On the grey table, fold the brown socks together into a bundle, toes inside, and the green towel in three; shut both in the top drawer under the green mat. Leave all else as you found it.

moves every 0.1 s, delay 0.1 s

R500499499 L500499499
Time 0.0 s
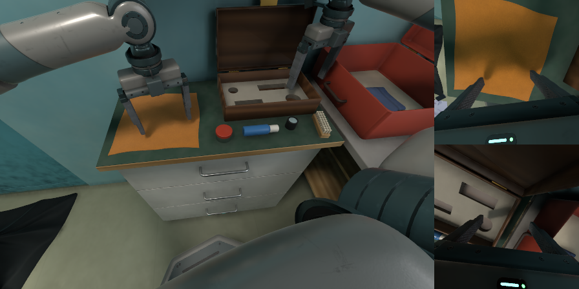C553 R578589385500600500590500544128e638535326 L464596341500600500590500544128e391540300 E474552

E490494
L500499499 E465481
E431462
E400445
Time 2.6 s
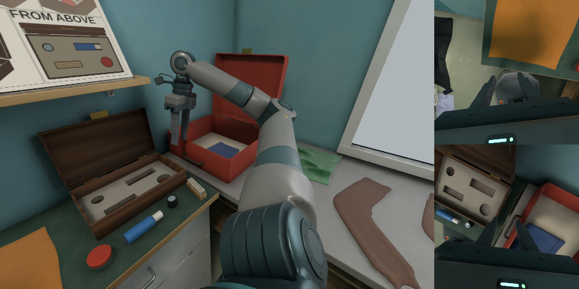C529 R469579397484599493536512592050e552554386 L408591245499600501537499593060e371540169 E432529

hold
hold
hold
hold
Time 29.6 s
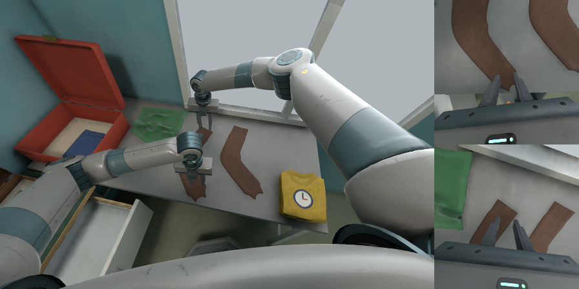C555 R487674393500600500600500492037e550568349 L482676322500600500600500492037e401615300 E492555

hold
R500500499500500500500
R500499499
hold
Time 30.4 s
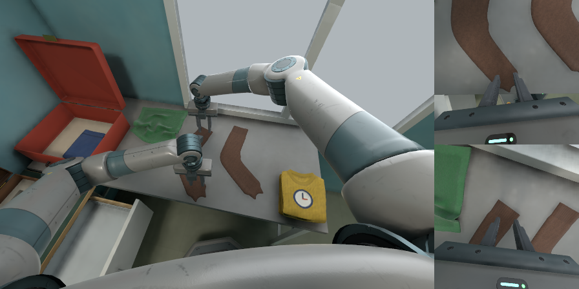C555 R486679393500600500600500493037e547573347 L481679322500600500600500493037e400617299 E492555

R501517499 L501516499
R501509499 L501509499
R501505499 L501505499
R500504498 L500504499
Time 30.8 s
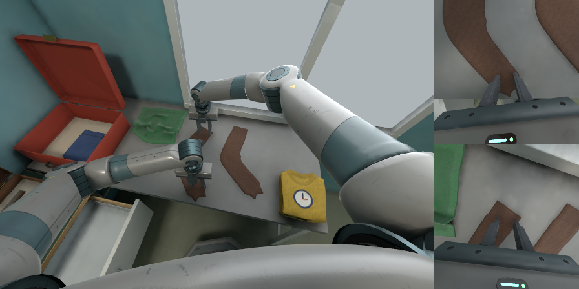C555 R486684393500600500600500493037e546577346 L481684322500600500600500493037e401618298 E492555

R500504499500500500490 L500503500500500500490
R500504499500500500490 L500503500500500500490
R501504500500500500490 L500504501500500500490
R501503499 L500504500
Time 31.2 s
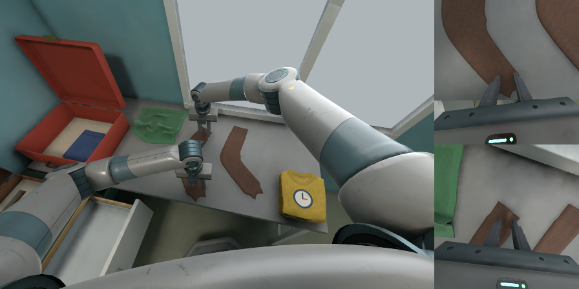C555 R486685394500600500600500493021e545578346 L481685323500600500600500493037e401619298 E492555

R502503499500500500492 L500503500
L500502500500500500490
R502502499500500499493 L500502500500500500490
R502502499500500499493 L500502499500500500490
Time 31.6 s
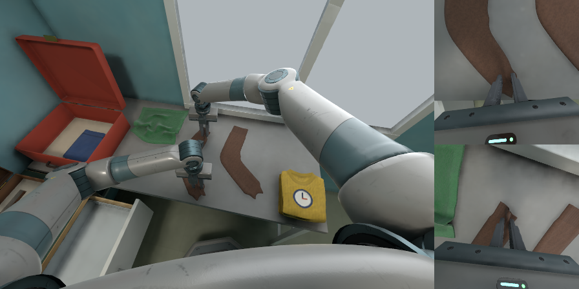C555 R486685394499600500600501493005e545578346 L481685323500600500600500493018e401619298 E492555

L500502499500500500491
R502502498 L500503498500500500493
L500502498500499500495
hold
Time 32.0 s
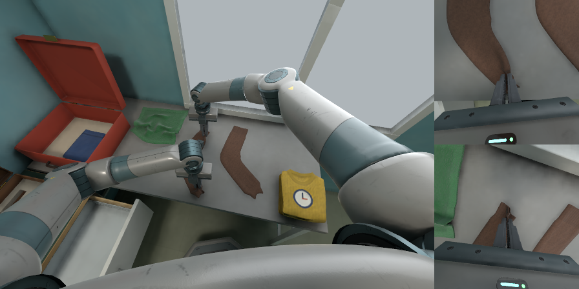C555 R486685394500600500600500493005e545578346 L481685323500600501600500492006e401619298 E492555

hold
L500502498499500500500
hold
L500503498499500500490
hold
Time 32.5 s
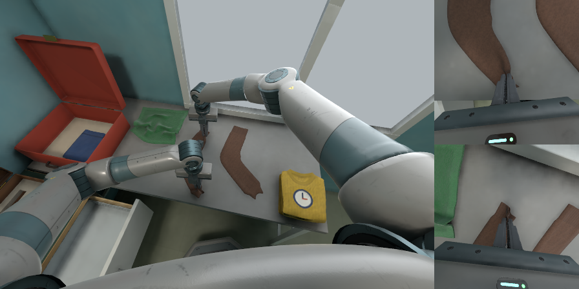C555 R486685394500600500600500493005e545578346 L481685323500600500600500493003e401619298 E492555

L500502498500500500500
R502501498 L500501498
R504493498 L502492498
R506482498 L504480498
R508464498 L509461498
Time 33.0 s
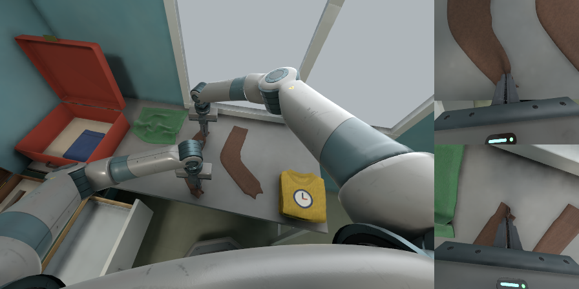C555 R487685393500600500600500493004e547576347 L482684322500600500600500493003e401618298 E492555

R509448498 L514444498e510479524
R511434498e525455510 L519432498e513458540
R514428498500499500500e528451509 L526427498500499500500e518441551
R527435498499494500500e536455506 L540437499499495500500e534438555
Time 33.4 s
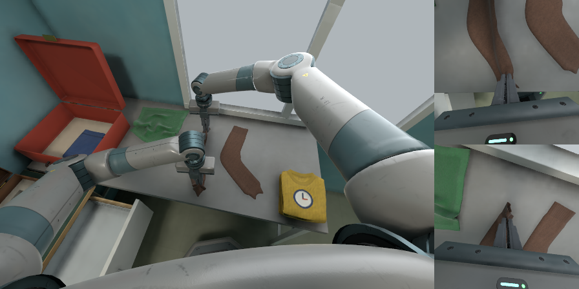C555 R489672393500600501600500493004e553567349 L485670322500600501600500493003e403613303 E492555

R541450498499489500500e545465503 L555453499499490500500e550446550
R550477499499487500500e547483500 L565478500499488501500e562464539
R552503499499489500500e542500498 L567500501499488501500e564485524
R546523500500493500500e531513497 L558520502500492500500e555503510
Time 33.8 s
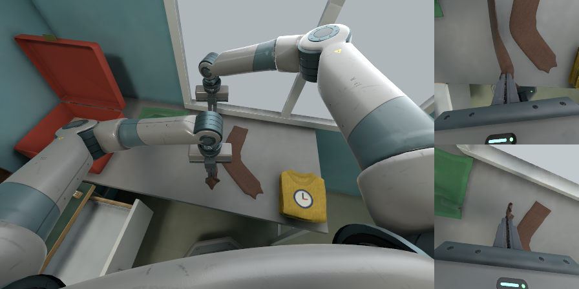C555 R501655393500600500600500503004e569554350 L502654322500600500600500502003e421594322 E492555

R538532500 L546531502
R531534501 L537536502
R529534500 L532536501
R528533501 L530535501
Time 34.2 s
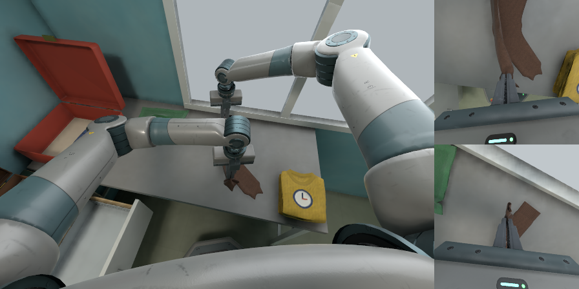C555 R512663393500600500600500508004e575558349 L516662323499600499600501508003e432597322 E492555

R529532501 L530535500
R529531501 L530534501
R528531501 L529533501
R525528501e507518496 L526530501e527518488
